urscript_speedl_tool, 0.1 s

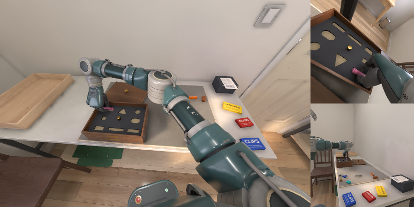R -265 443 354, 1 97 23, -10 23 -97, 3, tips 15 34 124, 16 60 125, 7 45 63, -10 43 56, -22 42 51. Base. Head -14 49. Camera 519, 0 76 65, 100 0 0

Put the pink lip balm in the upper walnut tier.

speedl(in_tool([0.000, 0.000, 0.000, 0.00, 0.00, 0.00]), a=5)
rq_move(244)
set_thumb([0.000, 0.000, 0.000])
set_index([0.000, 0.000, 0.000])
set_middle([0.000, 0.000, 0.000])
set_ring([0.000, 0.000, 0.000])
set_little([0.000, 0.000, 0.000])
set_base([0.000, 0.000, 0.00])
set_head([0.00, 0.00])
